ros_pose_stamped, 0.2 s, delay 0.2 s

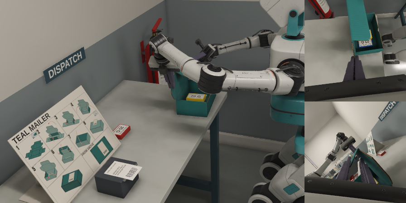R 539 -46 990, 8 98 15, 63 7 -77, 30. L 546 189 975, 4 -43 -90, -99 -11 1, 2. Base. Camera -100 1562 1698, 43 -78 -47, -89 -44 -9
right_pose: {position: {x: 0.5393, y: -0.0464, z: 0.9900}, orientation: {x: -0.622, y: -0.189, z: -0.279, w: 0.707}}
right_gripper: {position: 0.0300}
left_pose: {position: {x: 0.5457, y: 0.1887, z: 0.9749}, orientation: {x: 0.728, y: -0.648, z: 0.162, w: 0.154}}
left_gripper: {position: 0.0018}
base: {forward: 0.0000, left: 0.0000, turn_left: 0.000}

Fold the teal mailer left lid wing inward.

right_pose: {position: {x: 0.5297, y: -0.0475, z: 1.0134}, orientation: {x: -0.699, y: 0.021, z: -0.075, w: 0.710}}
right_gripper: {position: 0.0298}
left_pose: {position: {x: 0.5453, y: 0.1891, z: 0.9749}, orientation: {x: 0.728, y: -0.648, z: 0.161, w: 0.156}}
left_gripper: {position: 0.0000}
base: {forward: 0.0000, left: -0.0001, turn_left: 0.000}
